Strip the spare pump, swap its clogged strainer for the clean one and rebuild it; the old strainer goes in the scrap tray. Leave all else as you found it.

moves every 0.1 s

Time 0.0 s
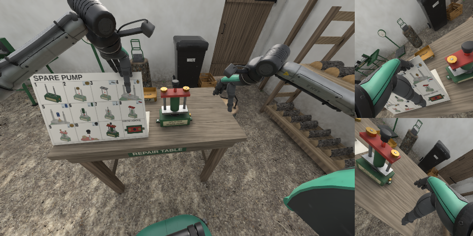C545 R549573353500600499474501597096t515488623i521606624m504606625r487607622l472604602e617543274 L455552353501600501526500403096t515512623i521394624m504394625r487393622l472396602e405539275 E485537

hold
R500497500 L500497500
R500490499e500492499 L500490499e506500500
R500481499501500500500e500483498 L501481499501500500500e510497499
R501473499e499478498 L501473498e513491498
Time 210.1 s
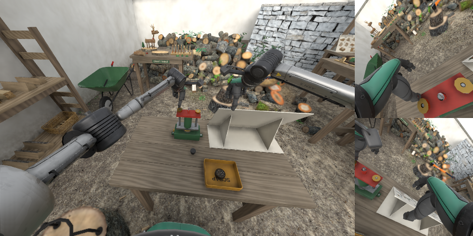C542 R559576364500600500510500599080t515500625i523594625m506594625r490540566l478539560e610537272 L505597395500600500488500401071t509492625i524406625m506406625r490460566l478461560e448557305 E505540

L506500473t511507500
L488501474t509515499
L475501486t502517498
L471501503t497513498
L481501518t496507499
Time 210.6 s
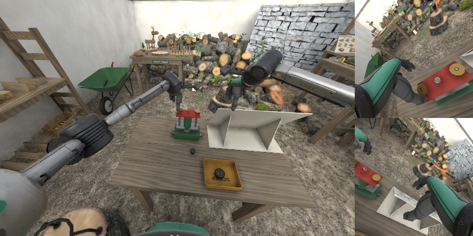C542 R559575364500600500510500599080t515500625i523594625m506594625r490540566l478539560e610537273 L498598391500600500489500401085t519506623i524406625m506406625r490460566l478461560e438561305 E505540

L497501526t496501500
L514500520t496496501
L525499509t498493501
L527499494t503492501
L521499480t510494502
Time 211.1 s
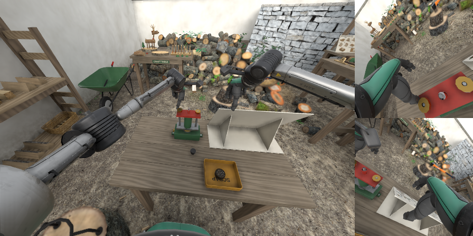C542 R559576364500600500510500599080t515500625i523594625m506594625r490540566l478539560e610537273 L503598397499600500488500401078t501499623i524406625m506406625r490460566l478461560e448557306 E505540

L509500473t517500502
L494502473t520511501
L482503482t519523501
L478504496t517534500
L484505508t511543499
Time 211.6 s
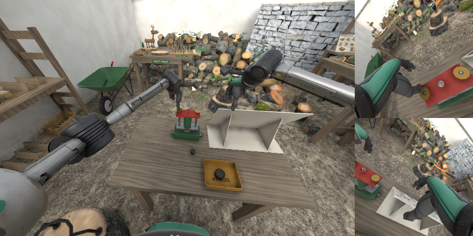C542 R559576364500600499510501599080t515500625i523594625m506594625r490540566l478539560e610537272 L498597392500600501489500401056t521477625i524406625m506406625r490460566l478461560e439561304 E505540

L498505516t507546496
L514504514t505540493
L527500506t505525492
L530499492t508515494
L526498478t514508497e499504499
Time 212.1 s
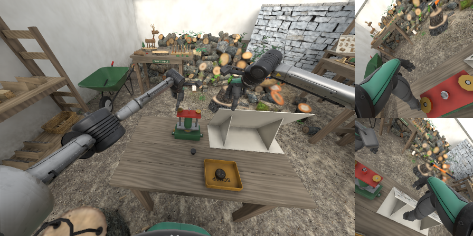C542 R559576364500600499510500599080t515500625i523594625m506594625r490540566l478539560e611537272 L502599397499600500488499401093t503514620i524406625m506406625r490460566l478461560e448557305 E505540

L514498471t523505499
L499498472t529498502
L481500488t508486504
L475501506t494483505
L481501519t490485504
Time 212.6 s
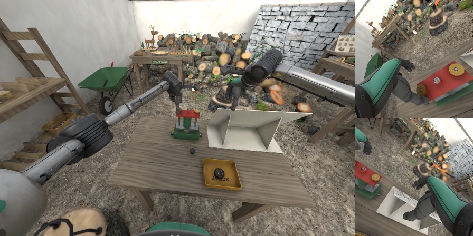C542 R559575364500600500510500599080t515500625i523594625m506594625r490540566l478539560e610537273 L499598390499600500489500401090t524511622i524406625m506406625r490460566l478461560e437561305 E505540

L496500525t492490502
L513499520t496491502
L526499509t500493501
L527500494
L521500480t508499500
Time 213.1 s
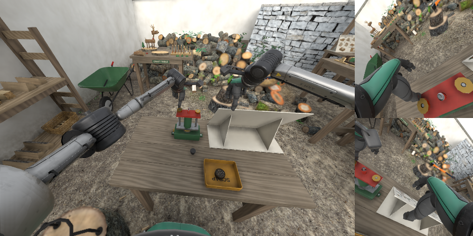C542 R559576364500600500510500599080t515500625i523594625m506594625r490540566l478539560e610537273 L504598396499600500488500401072t508493624i524406625m506406625r490460566l478461560e448557306 E505540

L506501473t510506500
L488502474t507512500
L476501486t501516499
L472501503t496513499
L477501512t493507499
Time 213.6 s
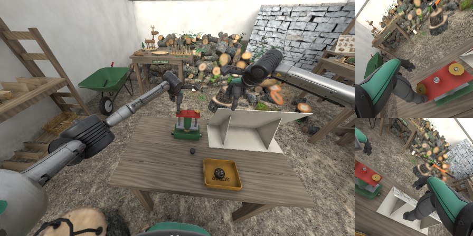C542 R559575364500600500510500599080t515500625i523594625m506594625r490540566l478539560e610537273 L498598391500600500489500401085t520506624i524406625m506406625r490460566l478461560e438562305 E505540

L488501510t494502500
L498500503t496498500
Lt498495501
hold
hold
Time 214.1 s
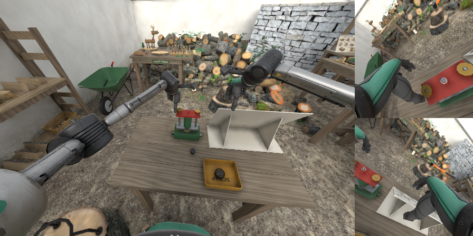C542 R559576364500600500510500599080t515500625i523594625m506594625r490540566l478539560e610537273 L497599392499600500489500401082t515503624i524406625m506406625r490460566l478461560e437561304 E505540

Lt500498500
hold
L499501501
hold
L500500500
hold
